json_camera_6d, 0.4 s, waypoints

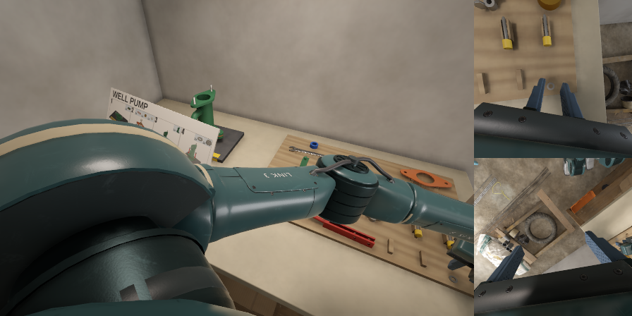R 489 276 -36, 0 76 64, -58 -52 62, 110. L 492 244 500, 25 56 79, 70 46 -55, 28. Base. Head 54 40. Camera 559, 0 -76 -64
{"right": {"position": [0.489, 0.276, -0.036], "rotation": [-0.812, 0.376, -0.446, -0.583, -0.524, 0.621], "gripper": 0.110}, "left": {"position": [0.492, 0.244, 0.500], "rotation": [0.669, -0.688, 0.281, 0.701, 0.459, -0.546], "gripper": 0.028}, "base": [0.000, 0.000, 0.000], "head": [0.949, 0.700]}

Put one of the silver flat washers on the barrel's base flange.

{"right": {"position": [0.489, 0.276, -0.036], "rotation": [-0.812, 0.376, -0.446, -0.583, -0.524, 0.621], "gripper": 0.110}, "left": {"position": [0.493, 0.265, 0.518], "rotation": [0.669, -0.689, 0.280, 0.701, 0.458, -0.547], "gripper": 0.028}, "base": [0.000, 0.000, 0.000], "head": [0.947, 0.700]}
